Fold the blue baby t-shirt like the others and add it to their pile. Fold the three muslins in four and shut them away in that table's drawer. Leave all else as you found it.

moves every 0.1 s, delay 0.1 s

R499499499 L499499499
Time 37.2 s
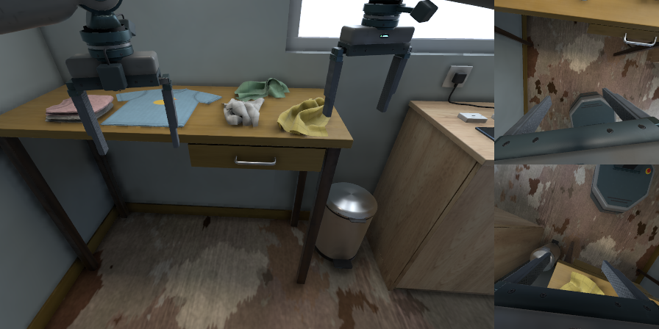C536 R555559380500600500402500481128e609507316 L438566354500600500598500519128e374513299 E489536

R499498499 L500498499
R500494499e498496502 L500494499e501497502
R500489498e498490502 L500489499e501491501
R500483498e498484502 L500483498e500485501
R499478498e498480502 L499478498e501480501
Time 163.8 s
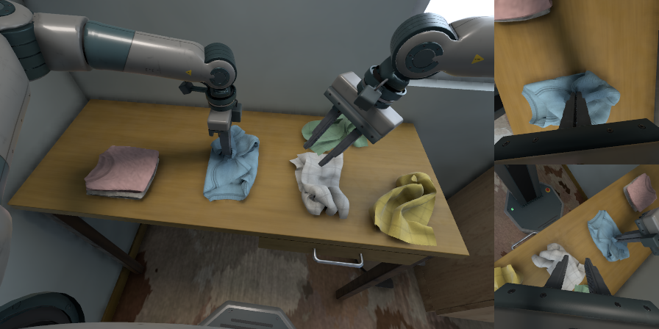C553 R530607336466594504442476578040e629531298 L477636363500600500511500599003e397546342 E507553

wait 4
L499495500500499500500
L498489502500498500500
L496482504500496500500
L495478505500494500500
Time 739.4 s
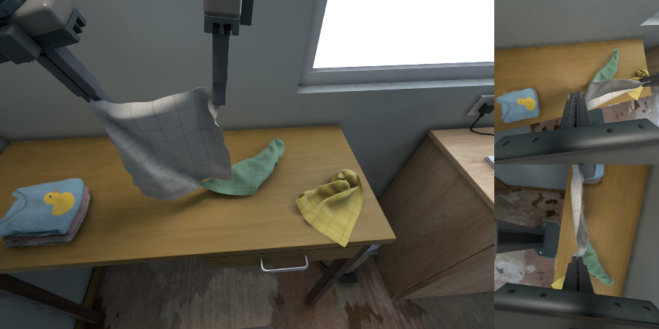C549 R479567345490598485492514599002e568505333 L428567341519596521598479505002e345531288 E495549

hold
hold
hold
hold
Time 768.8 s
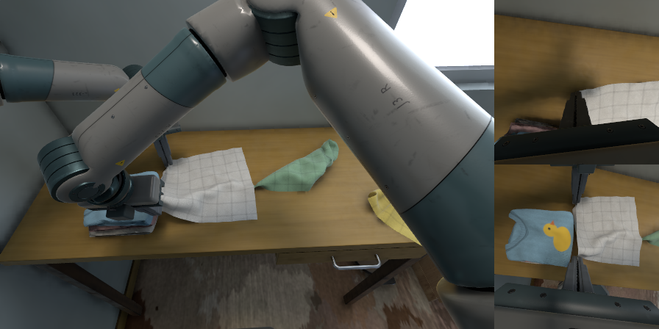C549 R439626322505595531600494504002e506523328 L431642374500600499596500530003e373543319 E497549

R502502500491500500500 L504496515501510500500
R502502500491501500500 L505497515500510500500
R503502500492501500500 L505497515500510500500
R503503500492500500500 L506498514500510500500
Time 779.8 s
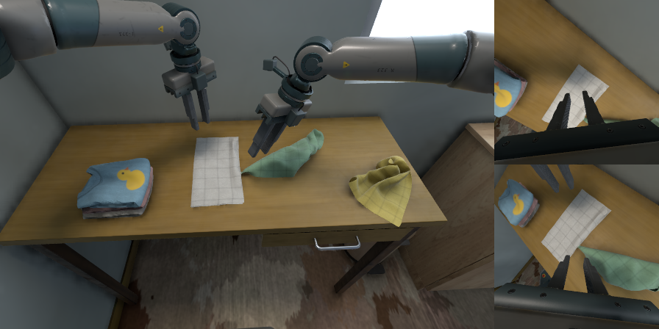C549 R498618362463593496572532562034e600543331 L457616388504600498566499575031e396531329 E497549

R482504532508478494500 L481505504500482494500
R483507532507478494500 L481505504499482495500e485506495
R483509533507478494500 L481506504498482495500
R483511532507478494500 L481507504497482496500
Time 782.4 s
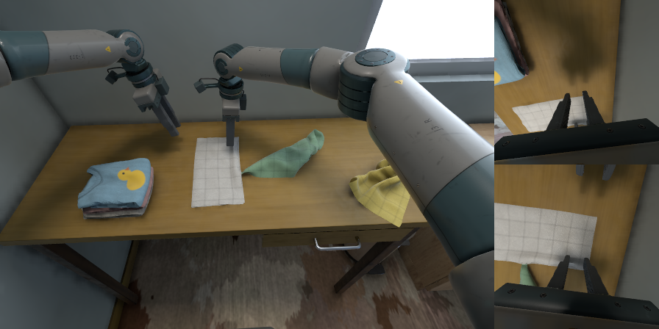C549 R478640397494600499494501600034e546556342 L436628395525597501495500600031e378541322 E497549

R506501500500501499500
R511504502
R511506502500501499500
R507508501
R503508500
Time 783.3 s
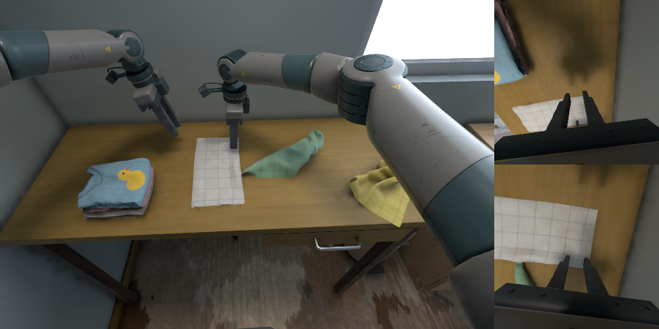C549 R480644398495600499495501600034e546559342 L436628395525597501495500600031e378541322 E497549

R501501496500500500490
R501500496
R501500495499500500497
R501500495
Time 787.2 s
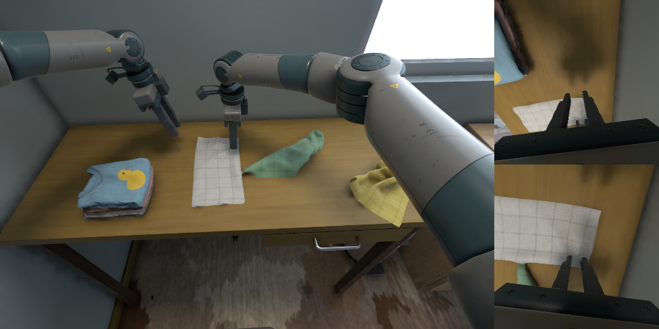C549 R480645397498600500495500600024e545558343 L436628395525597501495500600031e378541322 E497549

R501502495
R501501495500500500495
R501501494 L501499499
R501501495500500500495
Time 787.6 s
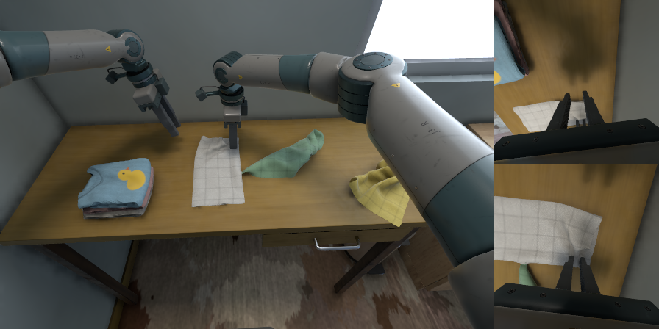C549 R480645396499600500495500600015e546558343 L436628395525597501495500600031e378541322 E497549

R501501495
R501501495500500500495
R502501494500500500495
R502501493
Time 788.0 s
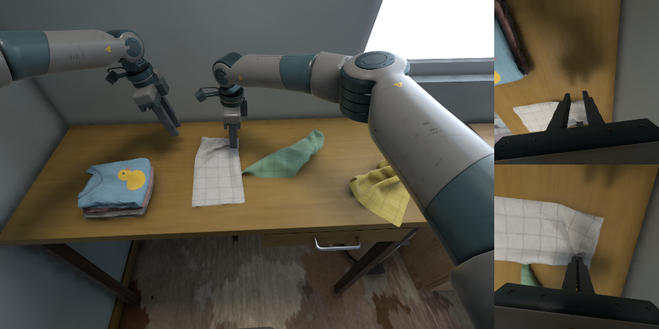C549 R480644395499600500495500600003e547558343 L436628395525597501495500600031e378541322 E497549

hold
hold
hold
R501501497
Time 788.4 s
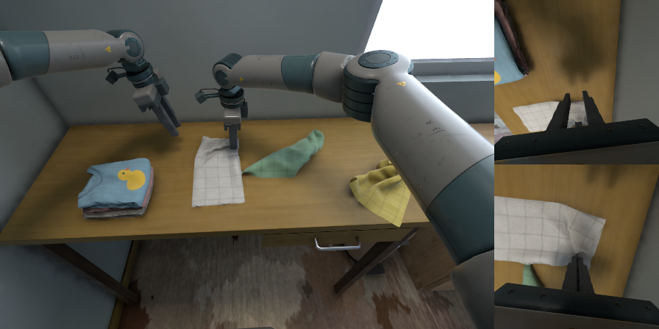C549 R481644393499600500495500600002e548557343 L436628395525597501495500600031e378541322 E497549

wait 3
R501500501499500500514
R501499504499500500532
R500498508
R500496511500500501512
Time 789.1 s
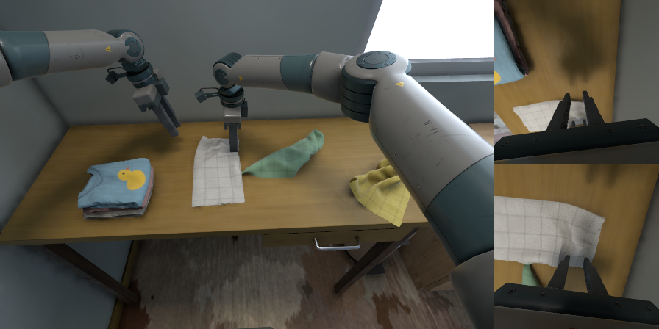C549 R481644394499600499495500600034e547557343 L436628395525597501495500600031e378541322 E497549

R500492512
R501487511
R501484509
R501484506
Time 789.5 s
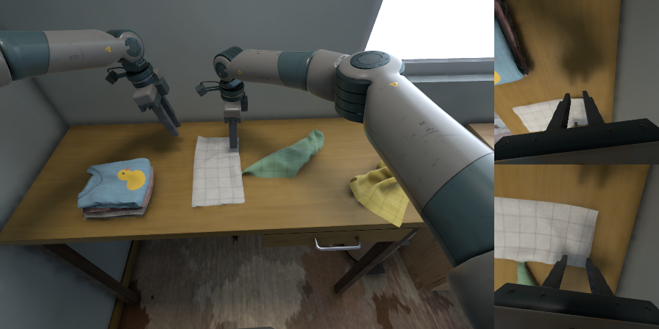C549 R480642398498600499495501600046e544557342 L436628395525597501495500600031e378541322 E497549

R501488503
hold
R501497500
hold
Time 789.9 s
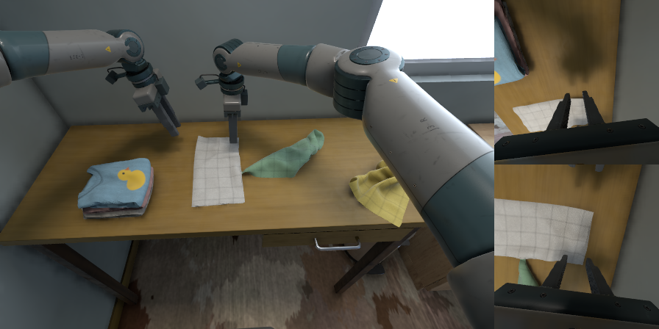C549 R480639400498600499495500600046e543556342 L436628395525597501495500600031e378541322 E497549

hold
hold
R501505495498505499494
R501510492496509499500
R501513492
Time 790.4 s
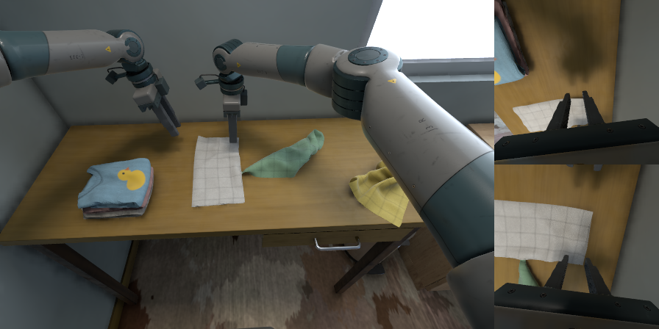C549 R480639400499600498498502600040e543556342 L436628395525597501495500600031e378541322 E497549

R501512495498505500500
R501511497
R501509498
R501506498
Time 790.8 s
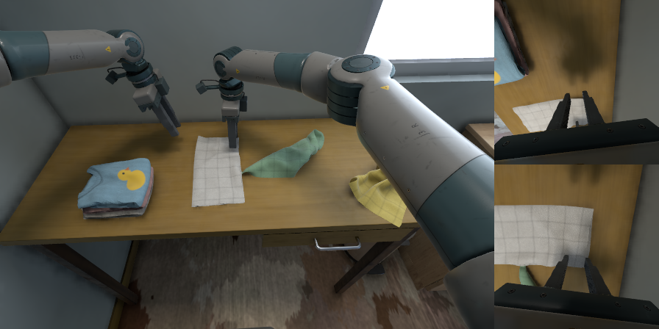C549 R480644398499600496504504600040e541559342 L436628395525597501495500600031e378541322 E497549

R501503498500500500496
hold
R501502497500500500492
R501502495
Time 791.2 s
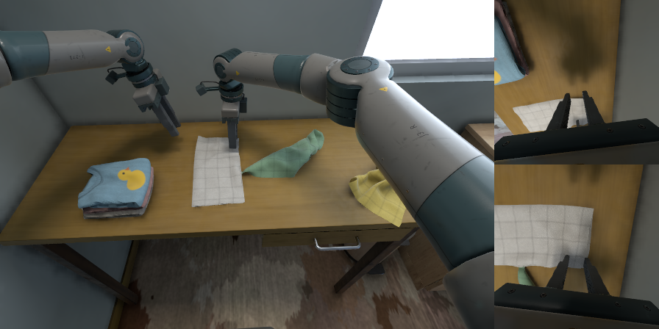C549 R480645399499600496504504600030e541560342 L436628395525597501495500600031e378541322 E497549

R501502494500499500497
R502502494
R502502495499500500496
R501502495
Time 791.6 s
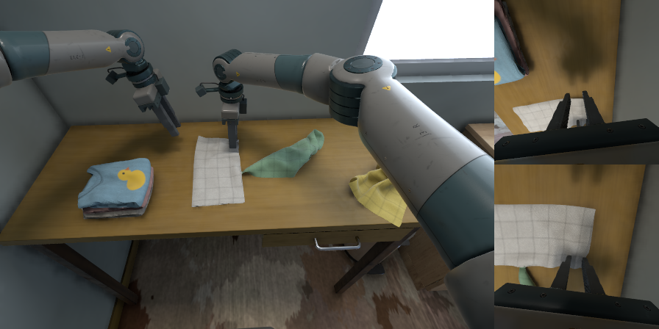C549 R480645397499600497504503600023e542559342 L436628395525597501495500600031e378541322 E497549

R501502495499500500495
R501502494
R501501494499500500496
R501501494
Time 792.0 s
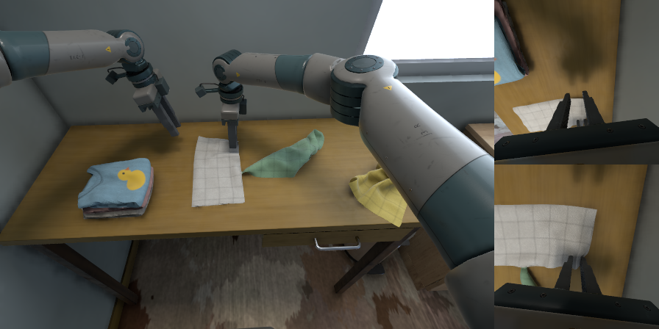C549 R480645397499600497504503600015e543559342 L436628395525597501495500600031e378541322 E497549

R501501495499500501496
R501501495
R501501495500500500494
R501501494500500500494
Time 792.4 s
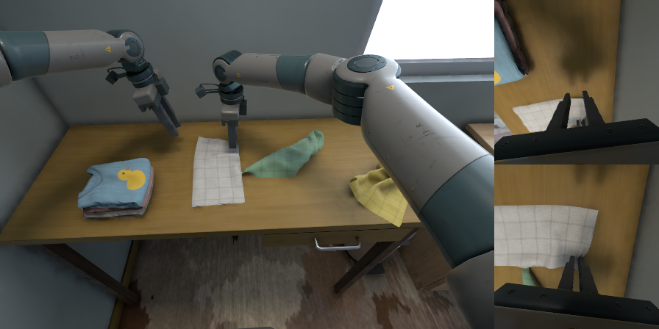C549 R480645395499600496504504600002e544559342 L436628395525597501495500600031e378541322 E497549

R502501494
R502501494
hold
R501501497
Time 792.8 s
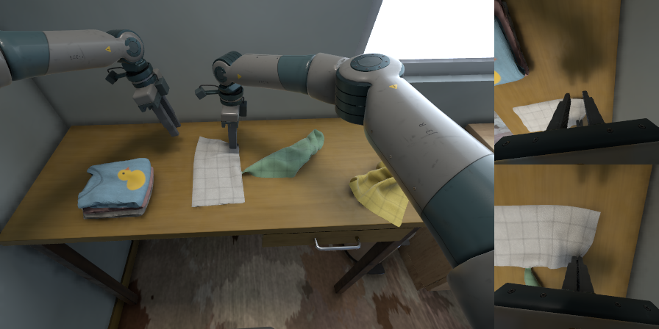C549 R480645394499600496504504600002e545559342 L436628395525597501495500600031e378541322 E497549

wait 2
R501498500500499505500
R502495502500499510500
R502492504501498516500
R503490505502497519500
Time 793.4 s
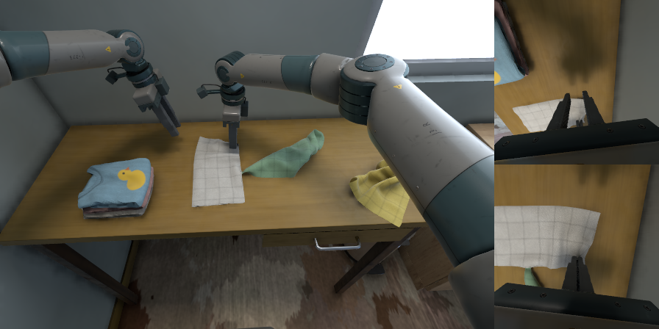C549 R480644394495600496503504600002e548559343 L436628395525597501495500600031e378541322 E497549

R502489504502496521500e541509498
R502489504502496521500
R501491503501496519500
R501492503501497516500
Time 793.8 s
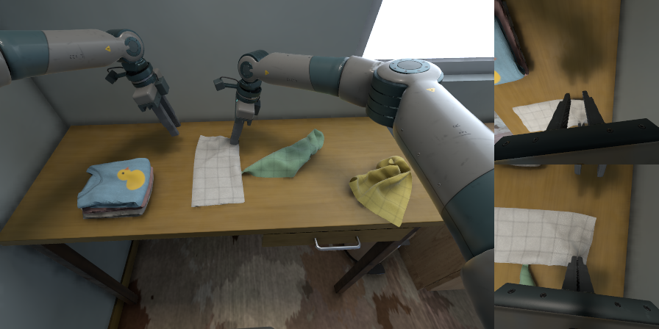C549 R480641396472596498498502600002e562561342 L436628395525597501495500600031e378541322 E497549

R501495501501498511500
hold
hold
hold
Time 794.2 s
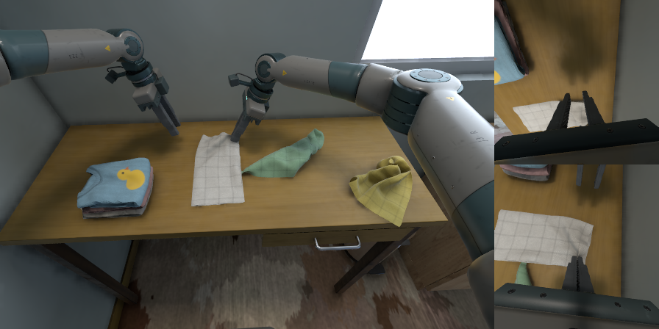C549 R481639397459591498495501600002e570564340 L436627395525597501495500600031e378541322 E497549

hold
R498500500500500497500
R496500500500501493500
R493501500500502489500
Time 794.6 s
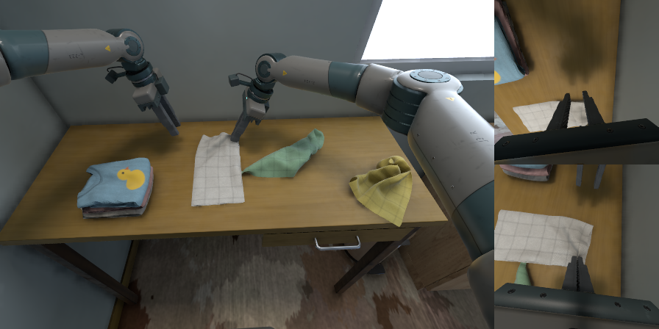C549 R480639397460592498495501600002e570564340 L436627395525597501495500600031e378541322 E497549

R493502501500503486500
R493504500500503484500
R494505500500502484500
R496506500501502486500
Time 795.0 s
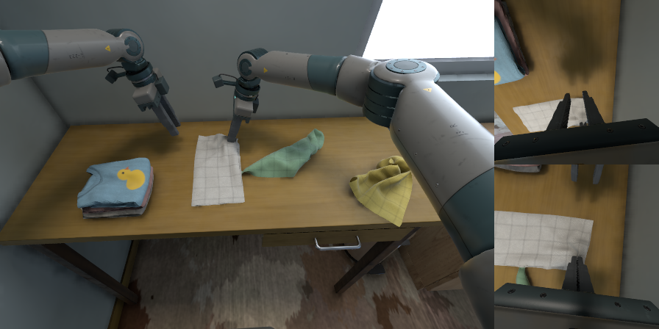C549 R478640398475597498499502600002e559560342 L436627395525597501495500600031e378541322 E497549

R497507500501501488514
R499505501501501492500
R500502502500500496510
R501497503
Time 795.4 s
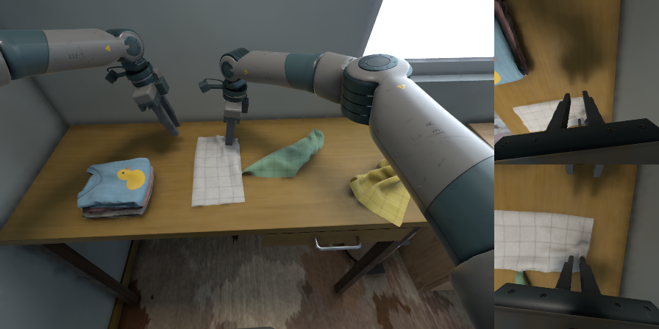C549 R477643398488599499500501600026e548559342 L436627395525597501495500600031e378541322 E497549

R502492503500500500512
R506486502
R510481500501500500504
R514483496
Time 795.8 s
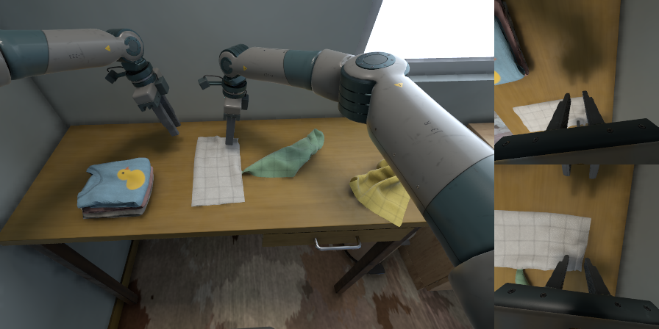C549 R477640399488599499500501600042e546558342 L436627395525597501495500600031e378541322 E497549

R516488494
R512494494
hold
R503498498
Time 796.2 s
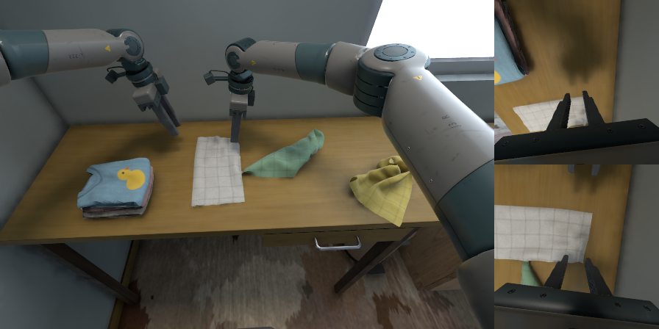C549 R481637398488599499500501600042e552555343 L436627395525597501495500600031e378541322 E497549

hold
hold
hold
R501503498500499504497
R501506497500498508496
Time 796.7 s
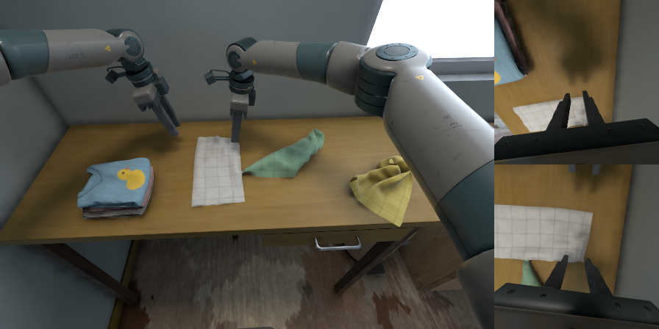C549 R482636398488599499500501600042e553554343 L436627395525597501495500600031e378541322 E497549

R502509496500497510500
R502510496500496511500
R502511497500497508500
R501511498
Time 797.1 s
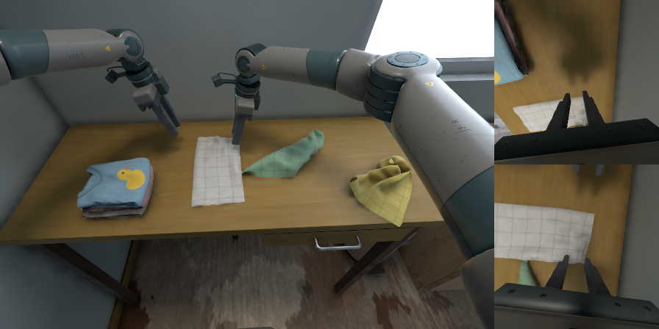C549 R482639398479598499497501600038e560558342 L436627395525597501495500600031e378541322 E497549

R500510498
R500510499
hold
R501503499500500500496
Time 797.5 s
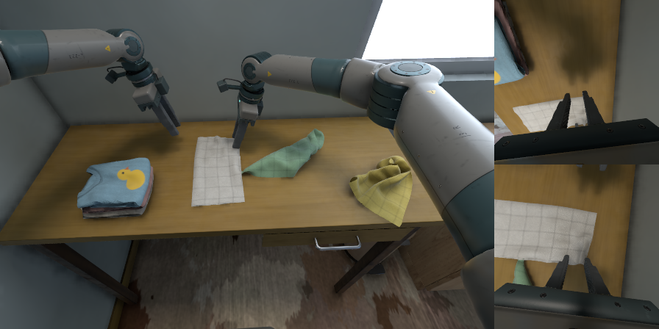C549 R482643397475597498495501600038e561562342 L436627395525597501495500600031e378541322 E497549

R501502498
R501502497500500500494
hold
R501502497500500500497
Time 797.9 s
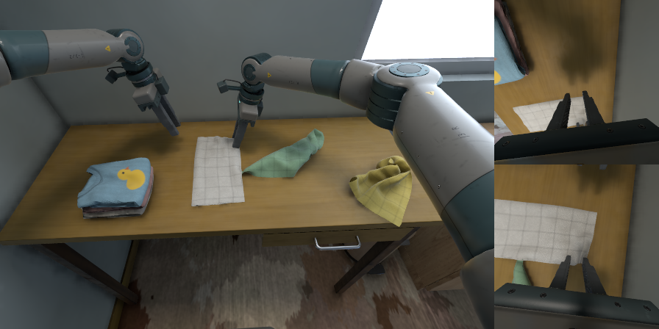C549 R482643398475597498495500600029e561562342 L436627395525597501495500600031e378541322 E497549

R501502496
R501502497500500500495
R501502496
R501502497500500500497
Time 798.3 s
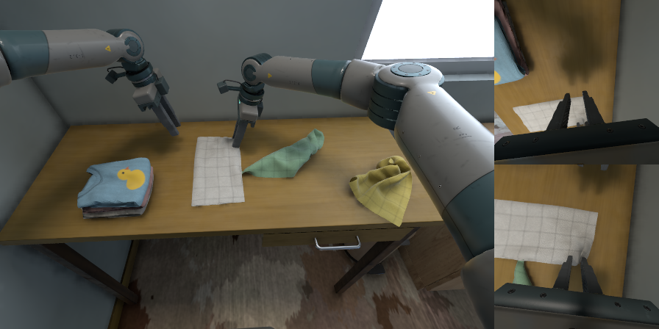C549 R482643397474597498495500600021e562562342 L436627395525597501495500600031e378541322 E497549

hold
R502502497500500500497
hold
R502502497500500500495
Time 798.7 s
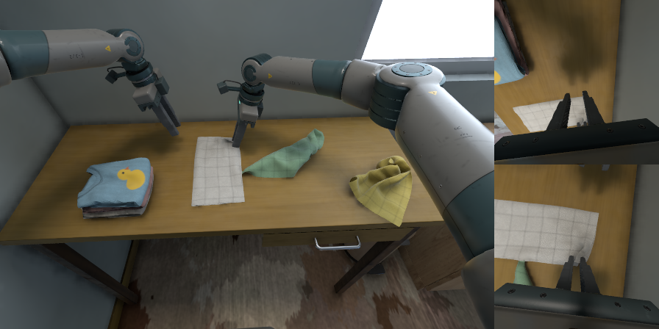C549 R482643397474597498495500600015e562562342 L436627395525597501495500600031e378541322 E497549

R501502496
R501502496500500500494
R501502495500500500494
hold
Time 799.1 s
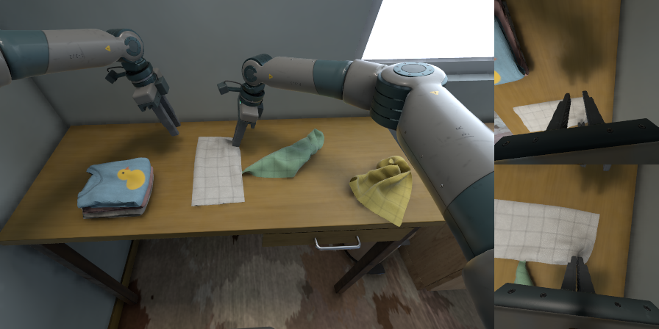C549 R482643396474597499495500600002e563562342 L436627395525597501495500600031e378541322 E497549

R502502496
hold
hold
hold
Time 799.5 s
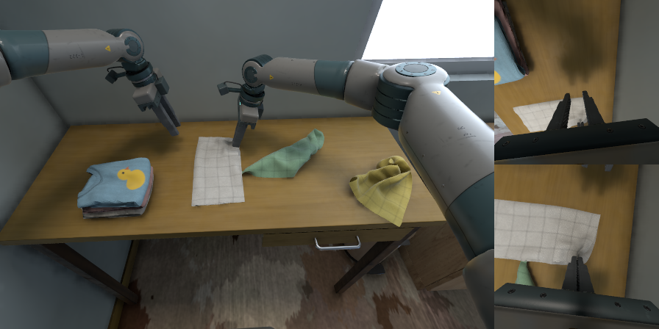C549 R482643395474597499495500600002e564562342 L436627395525597501495500600031e378541322 E497549

hold
R502497499499500502500
R502491500499500505500
R502486502499500509500
R502483502500500511500
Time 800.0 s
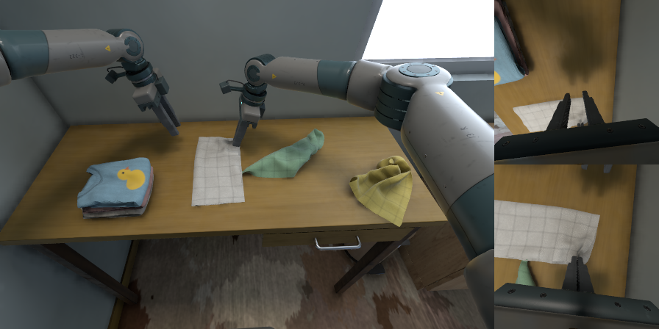C549 R482642395471596498495501600002e565562341 L436627395525597501495500600031e378541322 E497549

R502485501500500511500
R501487501500500509500
R501492500499500506500
hold
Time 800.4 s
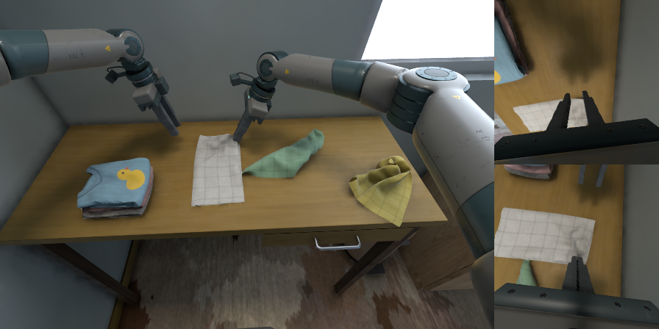C549 R483637396460592498495500600002e572563340 L436627395525597501495500600031e378541322 E497549

hold
hold
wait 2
R501502500501500496500
R501505500501500492500
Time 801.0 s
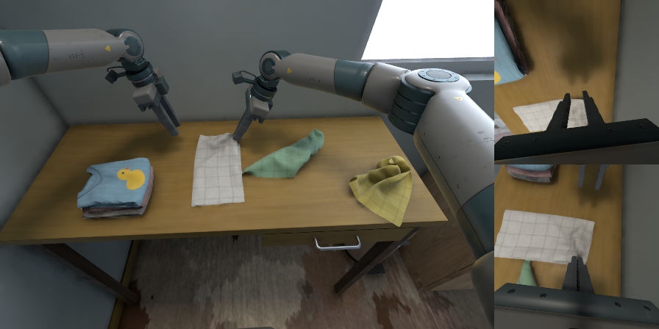C549 R483637396459591497495501600002e573564340 L436627395525597501495500600031e378541322 E497549

R500507501501500488500
R499509501501500486500
R500509501501500485500
R500509502501500487514
